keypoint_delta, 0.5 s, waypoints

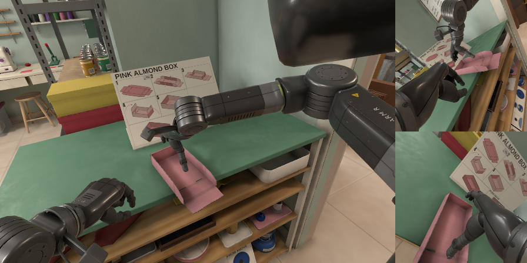R -99 405 524, -3 100 6, -48 -7 88, 96, tips 15 -29 112, 21 126 110, 4 127 111, -13 127 108, -30 122 87. L -184 387 316, 14 90 41, -30 44 -85, 0, tips 15 -36 124, 16 -58 125, 6 -44 75, -10 -40 66, -21 -40 59. Camera 1319, -4 52 85, 100 7 0

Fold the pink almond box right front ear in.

R503503507546501563432500415t500496497i500501500m500501501r500500500l499500499 L500500500t500500500i500500500m500500499r500500501l500500501
